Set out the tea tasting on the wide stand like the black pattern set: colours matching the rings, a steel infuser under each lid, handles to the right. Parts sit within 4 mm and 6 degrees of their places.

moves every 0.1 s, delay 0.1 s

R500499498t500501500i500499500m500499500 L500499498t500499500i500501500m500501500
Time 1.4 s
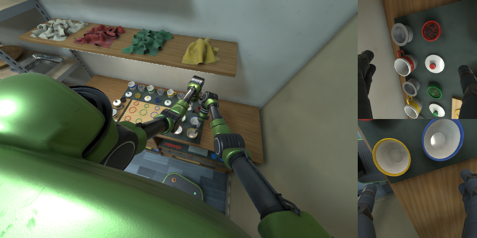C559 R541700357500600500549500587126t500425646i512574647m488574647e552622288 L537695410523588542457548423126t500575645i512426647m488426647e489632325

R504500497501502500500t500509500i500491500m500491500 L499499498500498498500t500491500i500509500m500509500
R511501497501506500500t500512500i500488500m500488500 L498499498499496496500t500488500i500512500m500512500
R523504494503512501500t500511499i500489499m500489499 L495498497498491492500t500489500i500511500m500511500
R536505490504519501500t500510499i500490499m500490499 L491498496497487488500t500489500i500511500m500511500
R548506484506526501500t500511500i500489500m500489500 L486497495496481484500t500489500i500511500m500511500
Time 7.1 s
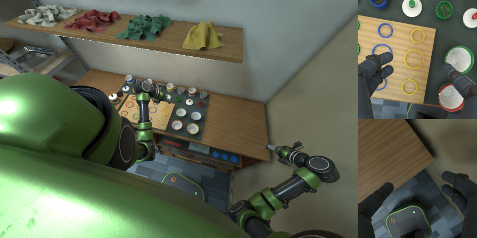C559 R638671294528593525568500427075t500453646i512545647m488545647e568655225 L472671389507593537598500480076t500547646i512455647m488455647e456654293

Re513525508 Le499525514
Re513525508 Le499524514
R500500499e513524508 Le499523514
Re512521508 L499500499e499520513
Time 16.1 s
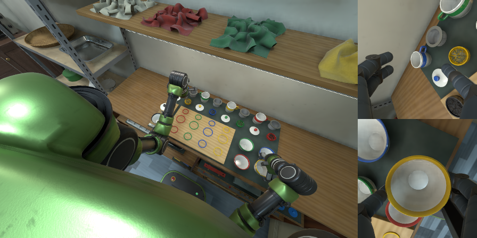C559 R611670276518598499497500400072t500456645i512545647m488544647e544656207 L515650402524558578499580440076t500547646i512455647m488454647e472650303

R456495523500488501500 L517500504511527535500
R456498523501487501500 L518499504509527536500
R455499523501487500500 L519499505507527537500
R455499523501486500500 L520499505503527538500
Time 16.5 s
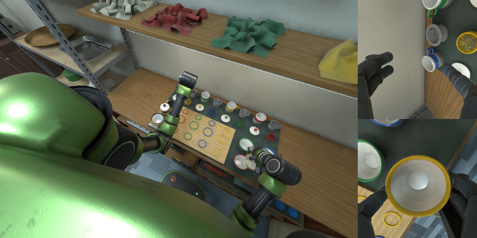C559 R597668283517598501510500400072t500456645i512545647m488544647e545656204 L521650403525558577454577457076t500547646i512455647m488454647e477649303

R455500523500486500500 L522499505500526538500
R455501524500486501500 L526500507496525538500
R456503524500487501500 L530501508493524538500
R456505524501488501500 L536503510489522537500
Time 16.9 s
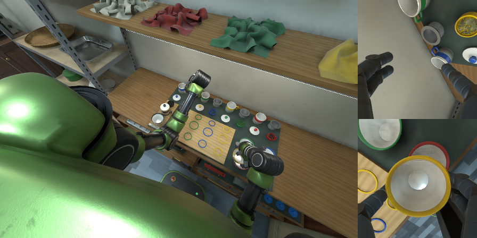C559 R583668291517598504525499403072t500456645i512545647m488544647e548655202 L528651405521568570417550476076t500547646i512455647m488455647e485645308

R456507523501488501500 L541506512486520536500
R459511521501490500500 L546510513483516531500
R462514519500491500500 L548516513482513526500
R470517515500493500500 L545525512488514518500
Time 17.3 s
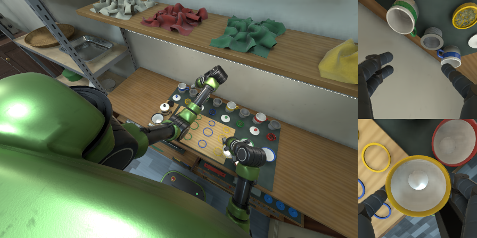C559 R570671298517598506536500407072t500456645i512545647m488544647e551656203 L541654409505583556401513491076t500547646i512455647m488455647e498634316

R477518511 L540535510495517511500
R485517507 L528539506500516504500
R491514503 L517536503501512501500
R495509501501499501500 L507524500
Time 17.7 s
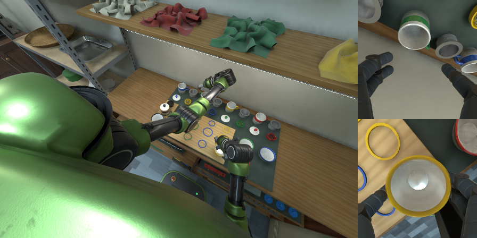C559 R563677302516598507541500409072t500456645i512545647m488544647e553656203 L553664412502587549400499506076t500547646i512455647m488454647e508623322

hold
L500505499
R500500499500500500500
hold
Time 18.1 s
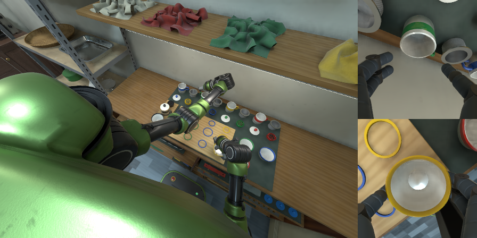C559 R562679302516598508541501409072t500456645i512545647m488544647e553656202 L554668412505587550400500510076t500547646i512455647m488455647e508623321

hold
hold
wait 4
R499500500500500499500 L498502499500505500500t500498500i500501500m500501500
R498502500500500498500 L498505499500511500500t500493500i500505500m500505500
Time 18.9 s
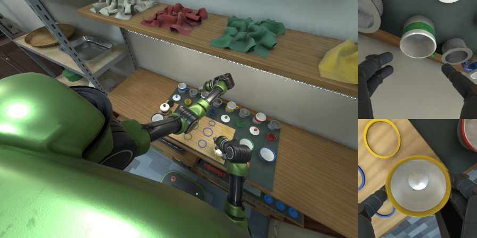C559 R563679302516598507541500409072t500456645i512545647m488544647e553656202 L554669412505587550400500510076t500547646i512455647m488455647e508624321

R498505500 L498513499500514500500t500498500i500502500m500502500
R499506500 L498519499501513500500t500493500i500506500m500506500
R499508500 L499525499501509499500t500502500i500499500m500499500
R499507500 L499528499
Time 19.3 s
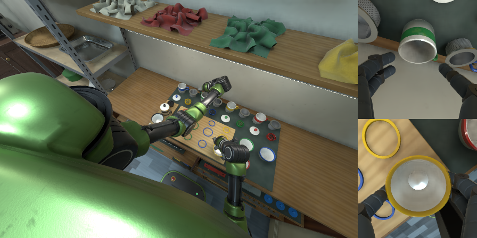C559 R562680303517598507541499409072t500456645i512545647m488544647e553656202 L554673412511587549403500523066t500542646i512459647m488459647e505628319

R499506499 L499525499
L499520499500501500500
hold
hold
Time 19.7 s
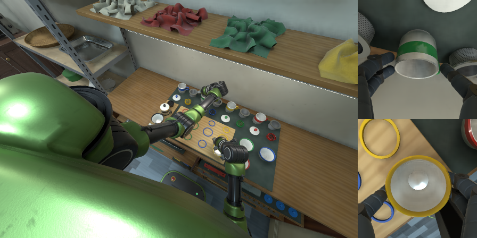C559 R562682303517598507541499409072t500455645i512545647m488544647e553656201 L554681412513587548403500526071t500545646i512457647m488457647e504629318

L500501499
hold
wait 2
Rt500510500i500491500m500491500 Lt500496500i500504500m500504500
Rt500503500i500497500m500497500 Lt500495500i500505500m500505500
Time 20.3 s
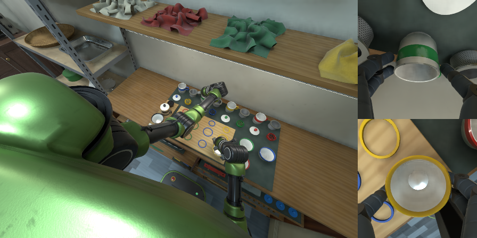C559 R562682303517598507541499409072t500455645i512545646m488544647e553656201 L554682412513587548403500526071t500545646i512457647m488457647e504629318

Rt500499500i500501500m500501500 Lt500495500i500505500m500505500
Rt500498500i500502500m500502500 Lt500495500i500505500m500505500
Rt500497500i500503500m500503500 Lt500499500i500505500m500505500
R500499500t500496500i500504500m500504500 L499498498i500501500m500501500
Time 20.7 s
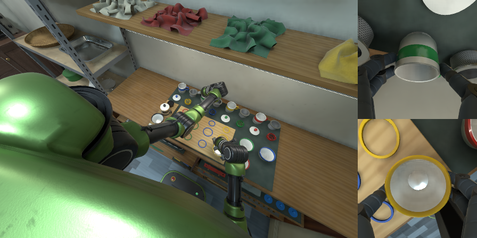C559 R562682303517598507541499409076t500453645i512547647m488546647e553656201 L554682412513587548403500526062t500540646i512461647m488462647e504629318

R500495500t500489500i500511500m500511500 L499490497500499500500t500494499i500503499m500503499
R500491500i500509500 L498481495500496500500t500489498i500506499m500506499
R499485499 L495472488500487500500t500486498i500509499m500509499
R499481499 L492469479501478499500i500510499
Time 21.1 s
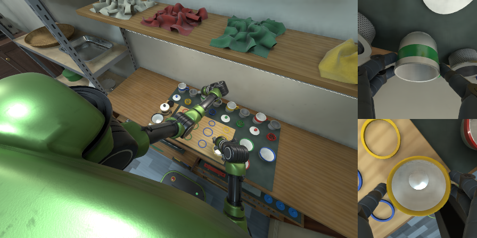C559 R562681303517598507541500409096t500443645i512556647m488555647e553656201 L554679411512587549403500524060t500539645i512461647m488462647e504629318

R499479500 L489473472503471497500i500512499m500510499
R500478501 L488479468506469493500t500488498
R503480506 L486486466511472485500
R505482512500499500500 L485490466516476477500
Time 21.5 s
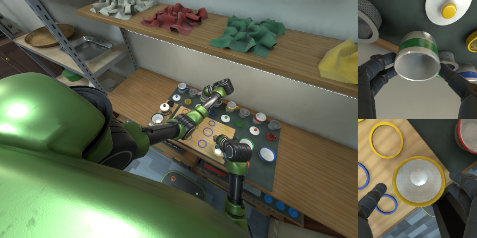C559 R562675303517598507541500409098t500442645i512557647m488557647e553656204 L551671404501584554400504495058t500538645i512461647m488465647e505630316

R509486521499498500500 L485494468517478470500
R512488528500497500500 L486495471516477466500
R515490535500496500500 L487497475512475465500
R517492539500495500500 L489498478508473464500
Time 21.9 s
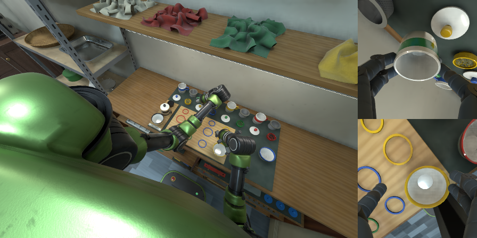C559 R566670310517598507543499410098t500442645i512557647m488557647e554657213 L547669394510572569411537475058t500538645i512461647m488465647e496641305

R519493542500494500500 L491498481503471465500
R519495543500494500500 L492498483500470466500
R520496543500493500500 L493498484496469467500
R519497543501493500500 L494498485494468469500
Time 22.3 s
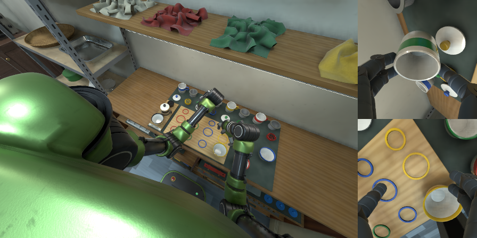C559 R571669323516598508549499413098t500442645i512557647m488557647e556656227 L544668389513564575442567453058t500538645i512461647m488465647e488647298

R519497543501493500500 L494498486491467470500
R519498543501493500500 L494498486489466472500
R520498543501493500500 L494498487486466474500
R520499542500493500500 L494498487483466475500
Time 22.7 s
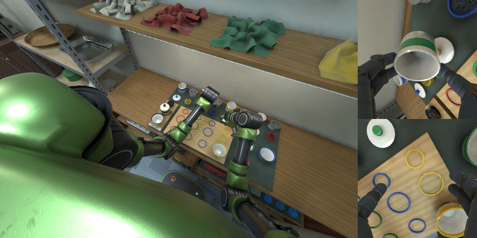C559 R578668336516598509555499417098t500442645i512557647m488557647e560653240 L542668384508568573486573434058t500538645i512461647m488465647e485649297

R519499542500492500500 L495498488481466477500
R519499542500492500500 L495498488478466479500
R519498542501492500500 L495497488476466482500
R519498542501493500500 L494497488475466484500
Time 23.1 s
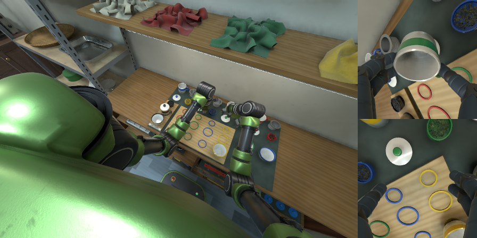C559 R584668350514598510562499422098t500442645i512557647m488557647e564649253 L541668380501581559529556423058t500538645i512461647m488465647e484648300

R519499541501493500500 L494497488473466486500
R519499541501494501500 L493498488471467488500
R518499541501494501500 L493498487468468490500
R518499541501494500500 L492498486467469493500
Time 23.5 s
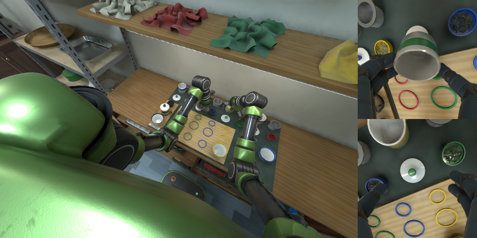C559 R590668363513598511568500426098t500442645i512557647m488557647e569642264 L539668376498594533563527427058t500538645i512461647m488465647e484646305

R518499539500494500500 L491498484466470495500
R518500538500495500500 L490499482465471498500
R516500534500495500500 L489500478464471501500
R514500531501496500500 L488501475465471504500
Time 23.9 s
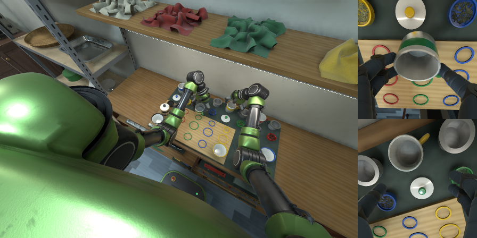C559 R595668376512599512572500431098t500442645i512557647m488557647e574633275 L536668371498600495585499447058t500538645i512461647m488465647e482643311

R511500526501497500500 L486503470467471508500
R509500521501498500500 L485505465470470511500
R507501514 L483508462476469511500
R505501509 L484511463483469510500
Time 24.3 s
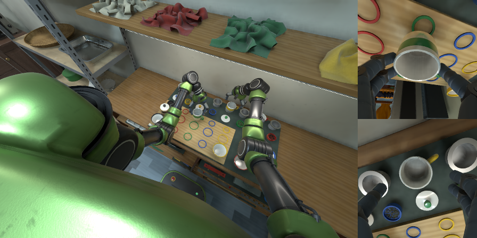C559 R599669384511599513574500433098t500442645i512557647m488557647e577624283 L532669361497592460597494478058t500538645i512461647m488465647e480643313

L486513470491473506500
R501500501 L490515478496480503500
L494511486499488501500
hold
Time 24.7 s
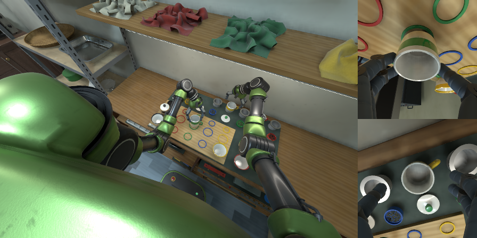C559 R600669386512598513574500433098t500442645i512557647m488557647e579621286 L528674352504587450600499507058t500538645i512461647m488465647e474649304

hold
L500500499
hold
hold
